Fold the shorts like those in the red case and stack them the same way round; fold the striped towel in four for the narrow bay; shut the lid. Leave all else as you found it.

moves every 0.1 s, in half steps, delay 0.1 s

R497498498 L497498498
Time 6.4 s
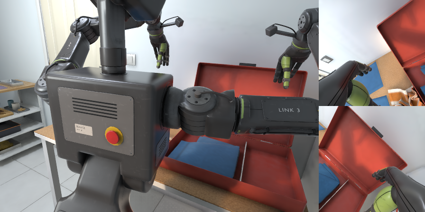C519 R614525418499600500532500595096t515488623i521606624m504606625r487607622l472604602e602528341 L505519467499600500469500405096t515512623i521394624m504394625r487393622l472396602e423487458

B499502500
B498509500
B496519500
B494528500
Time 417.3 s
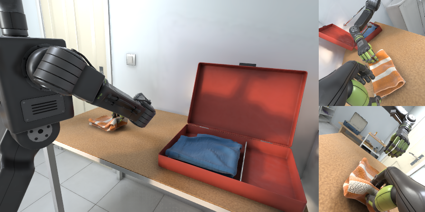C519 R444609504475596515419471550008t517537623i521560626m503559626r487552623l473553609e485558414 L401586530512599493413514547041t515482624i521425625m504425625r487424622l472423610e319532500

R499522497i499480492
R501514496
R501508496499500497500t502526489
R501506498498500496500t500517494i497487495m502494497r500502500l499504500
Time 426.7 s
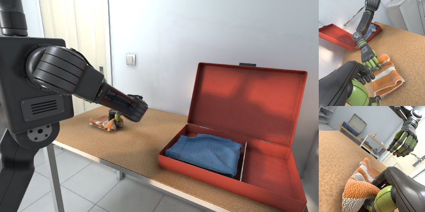C519 R436615509472594517419467549015t519526624i520556625m504556625r488554622l472588609e478556421 L401586530512599493413514547041t515482624i521425625m504425625r487424622l472423610e319532500

R502500494t499530490i496482493r500497499
R502494494m500490496
R501486496t499531489e511488502
R498476496t499532489i497481492m501489496r501497499
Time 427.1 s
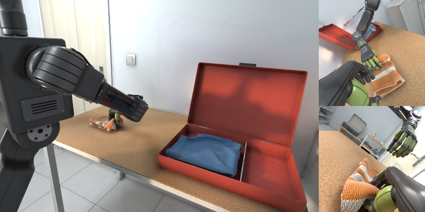C519 R435614509472594517419467549014t519525624i523554626m504554625r487553621l472589609e479556421 L401586530512599493413514547041t515482624i521425625m504425625r487424622l472423610e319532500

R496466499
R492460502i498480492
R489462502t500532488m501489495
R489468502t500533488i500479491
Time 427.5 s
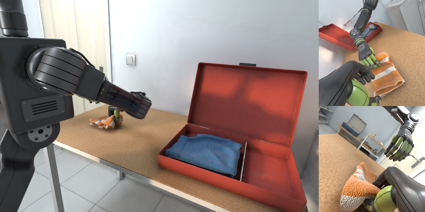C519 R434608510472595517419467549013t519525625i519554626m504553626r488552621l472589609e482553421 L401586530512599493413514547041t515482624i521425625m504425625r487424622l472423610e319532500

R494476501r500498499
R498486499
hold
hold
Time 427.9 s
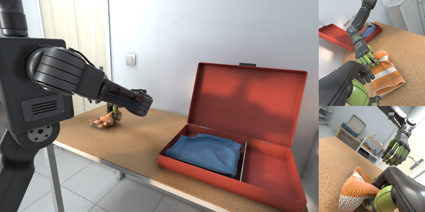C519 R433603511472595517419468549013t519525625i520553626m504552626r488551621l472589609e483551422 L401586530512599493413514547041t515482624i521425625m504425625r487424622l472423610e319532500

R499496497 L498496496
R497484498 L488492497500496500500
R496468499 L477486495500492500500
R497450501499500497500 L471476490500488500500
R498436499498500496500e518458509 L470470483501484498500
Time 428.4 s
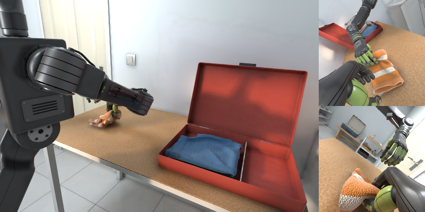C519 R432600511472595517419467549013t519525625i520553626m504552626r488551621l472589609e484549422 L398585530512599494411514544041t515482624i521425625m504425625r487424622l472423610e316530499

R502430494498502496500e524452506 L478468476501482498500
R508430491498504496500e528454497 L484468470500478500500
R516434487498506496500t500534488e529458495 L489468469498478499500
R521436483498506496500e530456494 L490470467499480497500
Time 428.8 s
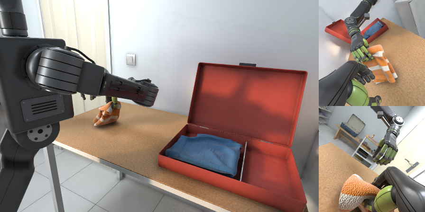C519 R433586511475595516419470551013t519524625i520553626m504552626r488551621l472589609e490540422 L393579526514599496406514532041t515482624i521425625m504425625r487424622l472423610e307524493

R525438480497508498500m501489495 L489472466499480497500
R528442480498510499500 L490476465499478497500
R533450476499516497500 L495480463500476500500
R540458471498520496500 L502482461500474500500
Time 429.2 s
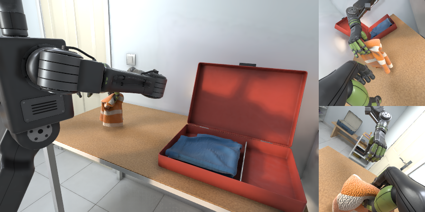C519 R438573507477596516422472556013t519524625i520553626m505552626r488551621l472589609e497531419 L391574519516599497403516516041t515482624i521425625m504425625r487424622l472423610e299516487

R547464469497520498500 L507484459501476498500
R550464468498520499500e538462460 L510486459501478498500
R553468466498518499500e537464455 L512488460499478497500
R551472466497516498500e531472456 L514488461499480497500
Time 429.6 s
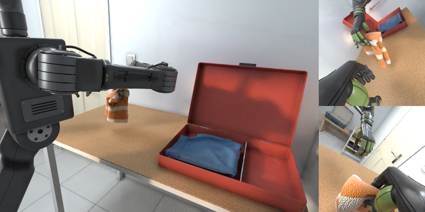C519 R448565501482597518431474568013t517524625i520553626m505552626r488551621l472589609e507523410 L392571511516599501401516498041t515482624i521425625m504425625r487424622l472423610e294510481

R542478472498512499500e524480463 L512490467500484500500
R530484479498508499500e515482477 L508494477500488500500
R515492488498506499500 L503496488
R505494496
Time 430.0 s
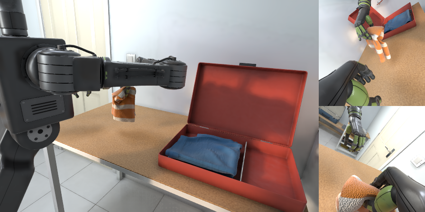C519 R457561496484597519438475574013t517524625i520552626m505552626r488551621l472589609e512518402 L394569505517599503403517486041t515482624i521425625m504425625r487424622l472423610e293507479

L499496497
hold
hold
L501498496
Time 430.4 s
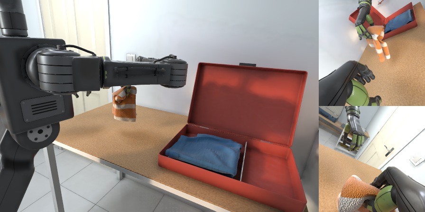C519 R458560496484597518439476575013t517524625i520552626m505552626r488551621l472589609e512518402 L394569504517598503403517485041t515482624i521425625m504425625r487424622l472423610e293507479

R501498496
R501498496
hold
hold
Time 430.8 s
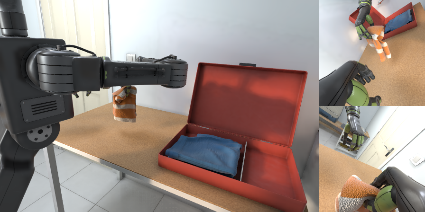C519 R458560495484597518439476575013t517524625i520552626m505552626r488551621l472589609e512518402 L394569504517598503403517485041t515482624i521425625m504425625r487424622l472423610e293507479

hold
hold
R515496488500506500500
R533494479500514500500
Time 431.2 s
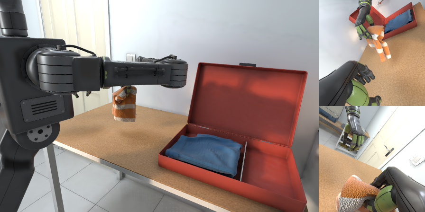C519 R458560495484597518439476575013t517524625i520552626m505552626r488551621l472589609e513518402 L394569504517598503403517485041t515482624i521425625m504425625r487424622l472423610e293507479

R552490467500520500500
R567490460498526499500
R576492457498530499500
R576492457498530499500e520482432
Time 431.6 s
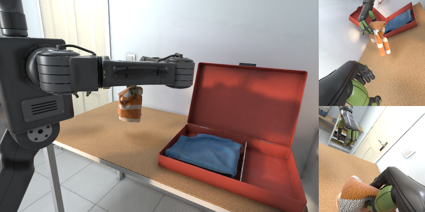C519 R468559490487597520450476583013t516524625i520552626m505552626r488551621l472589609e517515392 L394569504517598503403517485041t515482624i521425625m504425625r487424622l472423610e293507479

R579492456498528499500e517482434
R579492456498528499500t504535487e513486437
R579496456498528499500e509490439
R579496456498528499500
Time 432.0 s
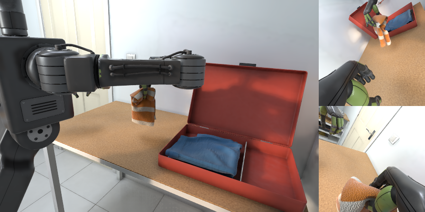C519 R485558481492597522469477592013t514524625i520552626m505552626r488552621l472589609e521512377 L394569504517598503403517485041t515482624i521425625m504425625r487424622l472423610e293507479

R580496454498528499500
R579496456500528500500i499481492
R578498458500528500500
R578498458498528499500t506536487
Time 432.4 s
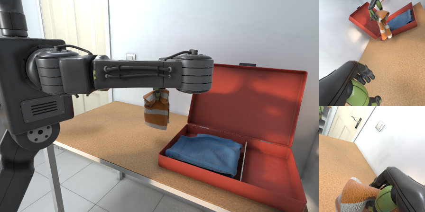C519 R503558471497597522489477597013t512524625i520551626m505553626r488552621l472589609e522512363 L394569504517598503403517485041t515482624i521425625m504425625r487424622l472423610e293507479

R578498458498528499500i498482491m499488494
R579500456501530498500e494496451
R579500456501528498500t507537487
R579498456498528499500
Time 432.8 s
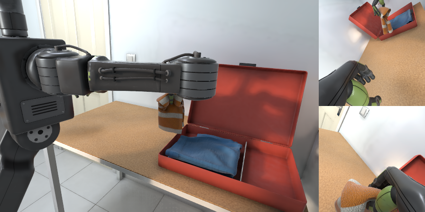C519 R520558462502597523509477597012t511524625i522550626m502552626r488552621l472589609e521512353 L395569504517598503403517485041t515482624i521425625m504425625r487424622l472423610e293507479

R578500458498528499500
R580500459500526500500
R581500457500526500500
R575500458500526500500
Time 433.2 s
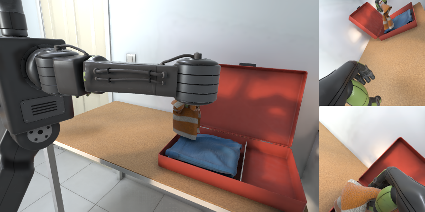C519 R538558453506597521528478593012t510524625i522550625m501552626r488552621l472589609e520513345 L395569504517598503403517485041t515482624i521425625m504425625r487424622l472423610e293507479

R562500464500522500500
R542500475501514498500
R523498486499508497500
R505498496
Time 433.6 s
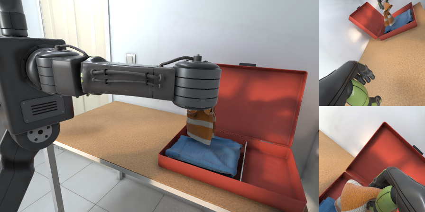C519 R552559445509597521542477588012t509524624i522549625m501552626r488552621l472589609e519513341 L395569504517598503403517485041t515482624i521425625m504425625r487424622l472423610e293507479

hold
hold
hold
hold
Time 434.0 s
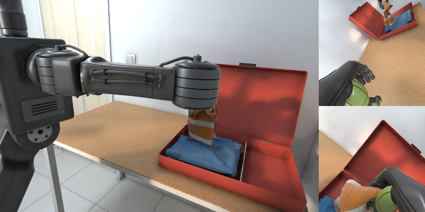C519 R552559445510597520543478587012t509524624i522549625m501552626r488552621l472589609e519513341 L395569504517598503403517485041t515482624i521425625m504425625r487424622l472423610e293507479

hold
R497496501
hold
hold
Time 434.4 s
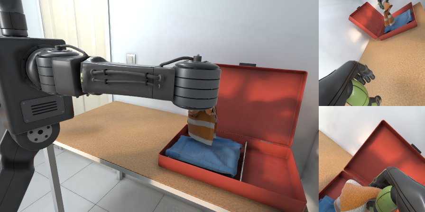C519 R552559445510597520543478587012t509524624i522549625m501552626r488552621l472589609e519513341 L395569504517598503403517485041t515482624i521425625m504425625r487424622l472423610e293507479

R498498499
hold
B500499500
B503493500
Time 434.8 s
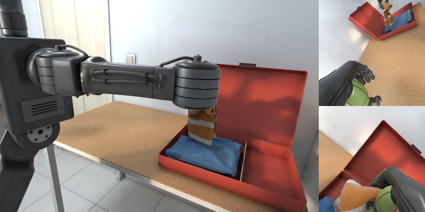C519 R552559445510597520543478587012t509524624i522549625m501552626r488552621l472589609e519513341 L395569504517598503403517485041t515482624i521425625m504425625r487424622l472423610e293507479

B507483499
B512472497
R510504495501502503500 B516461496
B519453496
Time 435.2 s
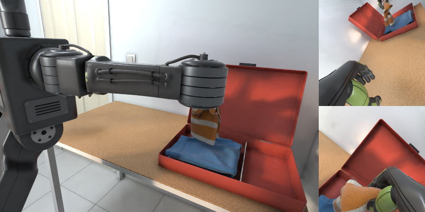C519 R558558443511597520543477587012t509524624i522549625m501552626r488552621l472589609e525514339 L400569502518598503403518486041t515482624i521425625m504425625r487424622l472423610e300507478

B522446496
B524443495
B524441495
B523442495
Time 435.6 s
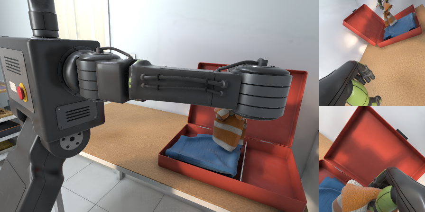C519 R584559434510597520545478586012t509524624i522549625m501552626r488552621l472589609e548514330 L427569495517598503402517487041t515482624i521425625m504425625r487424622l472423610e325507472

B523445496
B521451496
B517458497
B513466497
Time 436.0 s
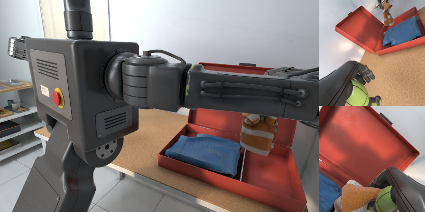C519 R609559424510597520546478586012t508524624i522549625m501552626r488552621l472589609e572513321 L454569487517599503402517488041t515482624i521425625m504425625r487424622l472423610e350507465

B509477498
B505489499
hold
hold
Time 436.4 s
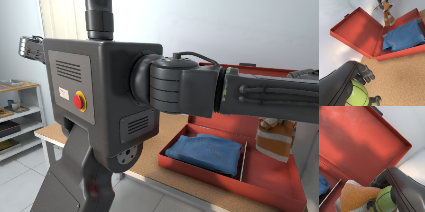C519 R621559419510597520547478586012t508524624i522549625m501552626r488552621l472589609e583513316 L466569483517599502402517489041t515482624i521425625m504425625r487424622l472423610e362507462

hold
hold
hold
hold
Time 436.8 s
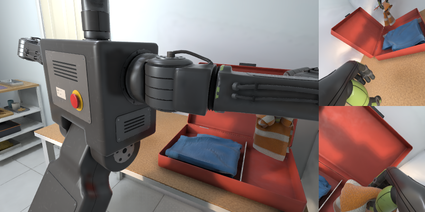C519 R619559420511597520546478586012t508524624i522549625m501552626r488552621l472589609e582513317 L464569484517598502402518489041t515482624i521425625m504425625r487424622l472423610e362507462

hold
hold
hold
hold
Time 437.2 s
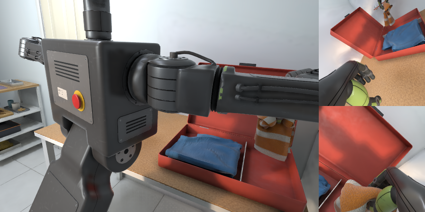C519 R620559419510598520547478586012t508524624i522549625m501552626r488552621l472589609e583513317 L465569484517599502402517489041t515482624i521425625m504425625r487424622l472423610e362507462

hold
hold
hold
R500498500
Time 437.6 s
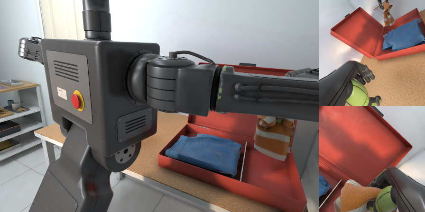C519 R620559420511597520547478586012t508524624i522549625m501552626r488552621l472589609e583513317 L465569484517598502402517489041t515482624i521425625m504425625r487424622l472423610e362507462

R501502506
R504508512
R511514519500500500500
R515518524
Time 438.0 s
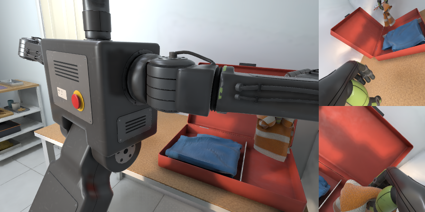C519 R620560421511597520547478586012t508524624i522549625m501552626r488552621l472589609e583514318 L464569484517598502402517489041t515482624i521425625m504425625r487424622l472423610e362507462

R516520527
R512522525501498498500
R512526522
R510530518
